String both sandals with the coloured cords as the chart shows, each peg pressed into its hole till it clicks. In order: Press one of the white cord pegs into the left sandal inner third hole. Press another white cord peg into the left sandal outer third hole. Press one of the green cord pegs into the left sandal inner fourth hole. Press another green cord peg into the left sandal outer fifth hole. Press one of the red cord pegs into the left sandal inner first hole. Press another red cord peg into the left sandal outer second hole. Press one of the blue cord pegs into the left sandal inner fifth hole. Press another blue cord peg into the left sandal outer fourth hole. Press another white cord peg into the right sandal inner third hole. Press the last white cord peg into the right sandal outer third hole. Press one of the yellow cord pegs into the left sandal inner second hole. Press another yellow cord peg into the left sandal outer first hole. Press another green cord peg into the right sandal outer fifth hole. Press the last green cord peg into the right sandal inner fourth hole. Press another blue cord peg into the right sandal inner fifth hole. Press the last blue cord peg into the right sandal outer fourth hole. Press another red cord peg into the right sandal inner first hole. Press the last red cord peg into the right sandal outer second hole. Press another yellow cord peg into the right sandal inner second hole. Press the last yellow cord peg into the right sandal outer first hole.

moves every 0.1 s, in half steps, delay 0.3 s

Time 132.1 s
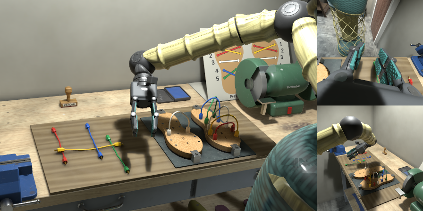C527 R498663534512551415401500486042e593580550

R492526494497494500500
hold
hold
hold
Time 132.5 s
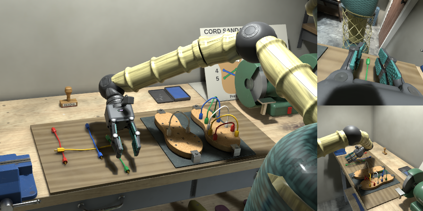C527 R488677530531543415406500466042e572595548

R500500500
hold
R501500502
hold
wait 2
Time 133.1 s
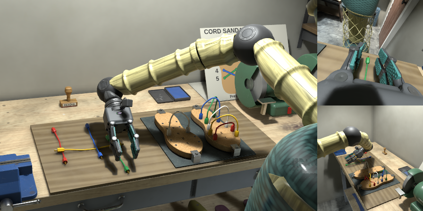C527 R488679530531543415406500466042e571596548

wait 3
R500512497500496500489
R501524492500492500483
R500530487500492500500
R500528484500494500500
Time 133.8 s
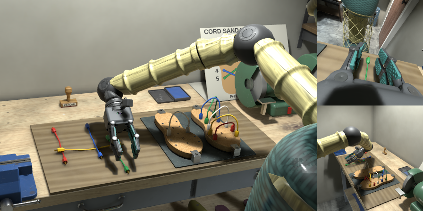C527 R488679530531543415406500466042e571596548

R501522486
R501514492
R500506494
R500506497500500500490e505508503
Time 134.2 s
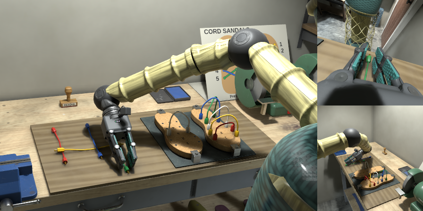C527 R489685527536542417408500461025e568599547

R500506497500500500490
R500506497500500500490
R500506497500500500493
R500506497500500500493
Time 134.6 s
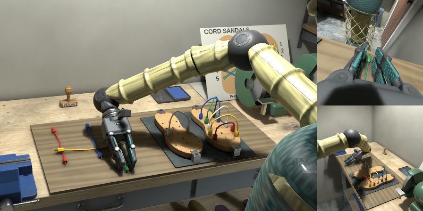C527 R489686527536542417408500461017e567600547

R500506497500500500493
hold
hold
R502490499
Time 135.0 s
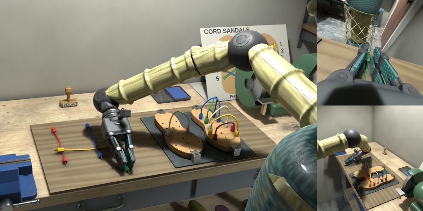C527 R489686527536542417408500460013e567600547

R503470503504502502500
R504432507511502504500
R506402510517502507500e539414493
R508386512525502510500e550398488
R508382512528504511500e554392480
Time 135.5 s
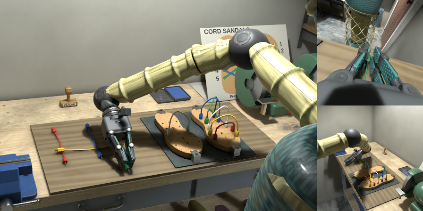C527 R489683527535543417408500461013e569598547

R510380515529504512500e554392474
R512384524529502512500e555400471
R517398544530502511500e553416473
R524420564530504511500
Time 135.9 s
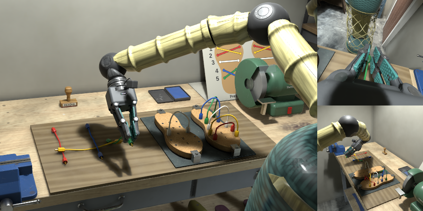C527 R490660529530559425407500463013e579577545

R528454584530504511500
R533484599533504511500
R533508606533504511500e541484499
R533518606533502511500e539492503
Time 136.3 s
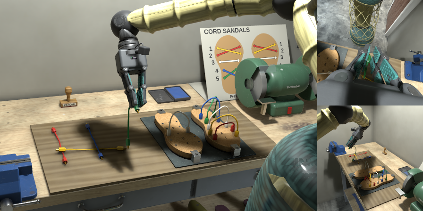C527 R494638539522577440406500466013e591558539

R533524606535502510500e537494503
R532526607535504510500e535496504
R532528604535504510500
R532532604535504510500
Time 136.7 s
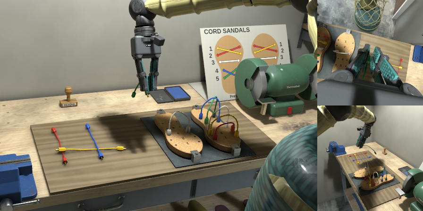C527 R502638561513590459405500468013e600554538

R530540596533504511500
R527550583532504509500e526508509
R519558552526510506500
R508562522520518504500
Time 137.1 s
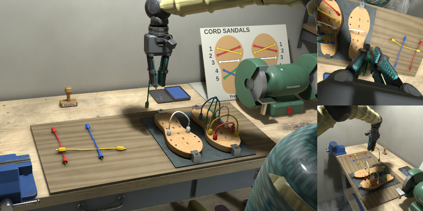C527 R509644584506598482404500471013e606553539

R502548499517526504500
R498532486515532503500
R499522480514536501500e476468476
R499520480514536501500e471468472
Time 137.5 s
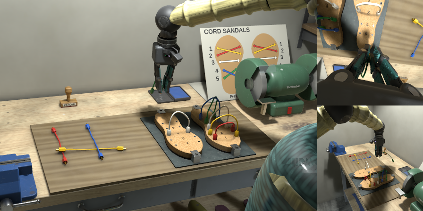C527 R513656597500600501402500479013e610554540

R499520480516536500500e461466467
R500518479516534497500
R499514477516534497500
R497516479515536495500
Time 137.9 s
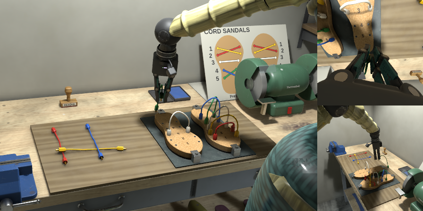C527 R513662593500599512400500505013e605547535

R496516480515536495500
R496518480513534494500e429484458
R497518481513534491500e428492462
R497520484513536491500
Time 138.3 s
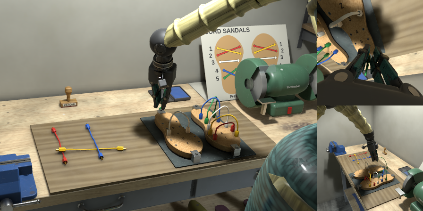C527 R513666589507597523405500532013e593540526

R495524485512534492500
R497528487512530492500
R499528490508522493500
R501526492505514496500
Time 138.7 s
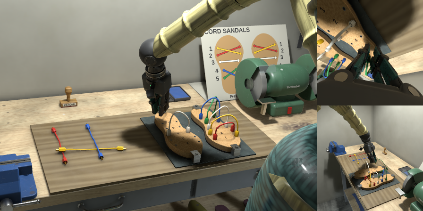C527 R512670585520594529417500556013e576538517

R502514496
R500504497
hold
hold
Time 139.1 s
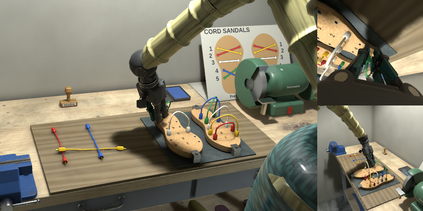C527 R512676583529591531428500569013e564540513

hold
hold
hold
hold
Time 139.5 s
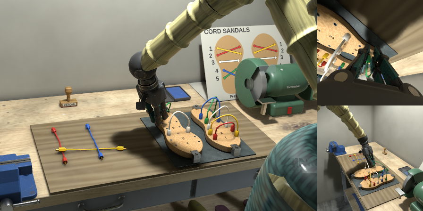C527 R512677583529591531428500570013e563541512

R499502498
R499504498e502506506
R499506498
R500508500
R500508500
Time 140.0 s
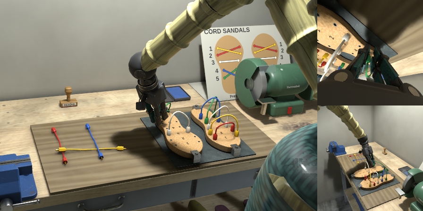C527 R512677583529591531428500570013e563541512

R502508499
R502510499
R500510500
R500508500
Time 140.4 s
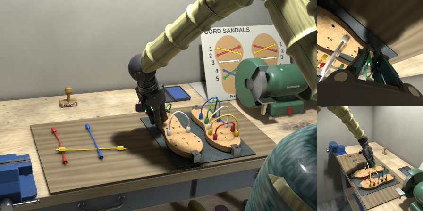C527 R512679583529591531428500570013e563542513

hold
R500506500
hold
hold
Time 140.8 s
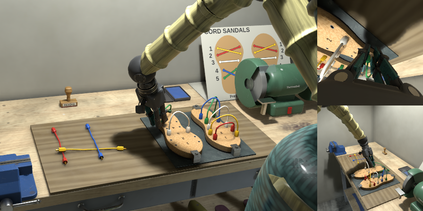C527 R512680583530590531428499569013e562542513

R500510500
R500516500
R500520500
R500522500
R500520500
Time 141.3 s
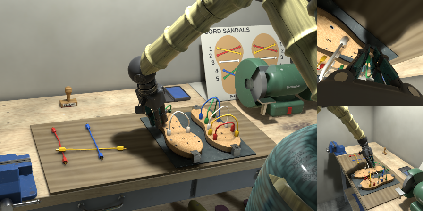C527 R512680583530590532428499570013e562543513

hold
hold
hold
hold
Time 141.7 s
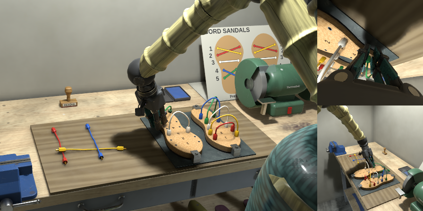C527 R512682583530590532428499570013e560543513

hold
R500508500496500501510
R500502500496500501506
hold
R500494500
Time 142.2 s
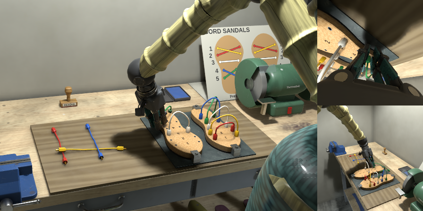C527 R512682583530590532428499570013e560544513

R497486497
R496476495500498500500e514484498
R496452498501490502500e532470494
R498430504500478503500
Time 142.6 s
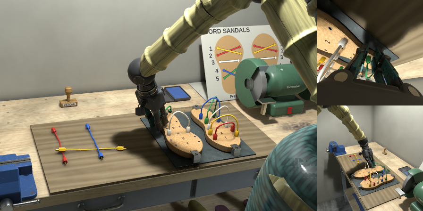C527 R512681583530590531428500570019e561544514

R507430526497466503503
R517444557497456503508
R531476584498452501500e587502549
R538500599498452501500e590524565
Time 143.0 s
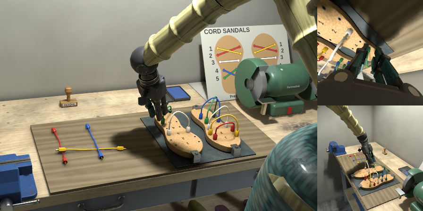C527 R511670583525591534420499560019e567538512

R540514601498452504503e590538570
R537520595498456504500e584544567
R529520573500468503500e563540551
R519518547500478500500
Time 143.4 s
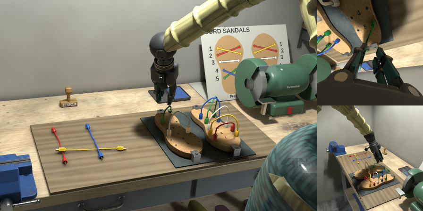C527 R518666602510592538404499529030e586538522

R508510522
hold
hold
hold
